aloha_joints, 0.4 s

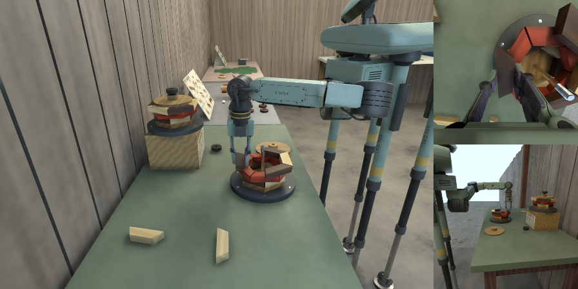R joints -69 109 82 107 70 92 71, 678 104 103, 0 0 -100, -94 34 0, 29. Torso joints 607. Base. Camera 965 868 531, -23 -88 -42, -96 27 -4
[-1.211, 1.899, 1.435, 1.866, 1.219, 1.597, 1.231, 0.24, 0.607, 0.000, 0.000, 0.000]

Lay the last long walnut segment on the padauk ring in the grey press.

[-1.212, 1.898, 1.435, 1.869, 1.220, 1.596, 1.230, 0.39, 0.607, 0.000, 0.000, 0.000]
